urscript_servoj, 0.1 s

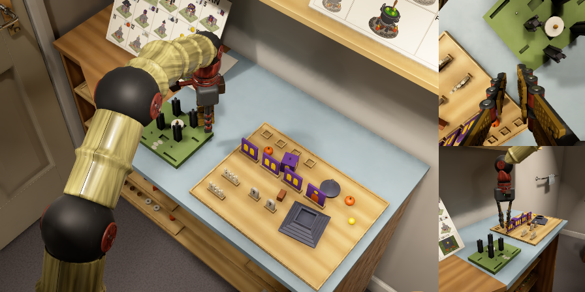R joints 2 36 22 66 1 54 60, 745 -27 118, 1 1 -100, 89 46 1, 17. Torso joints 248. Base. Camera -185 -347 1305, 58 18 -80, 29 -96 0
servoj([0.0429, 0.6270, 0.3911, 1.1601, 0.0113, 0.9501, 1.0406])
rq_move(221)
set_torso([0.248])
set_base([0.000, 0.000, 0.0000])

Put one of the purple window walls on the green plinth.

servoj([0.0940, 0.6371, 0.3881, 1.1503, 0.0082, 0.9515, 1.2702])
set_base([0.000, 0.000, -0.0001])
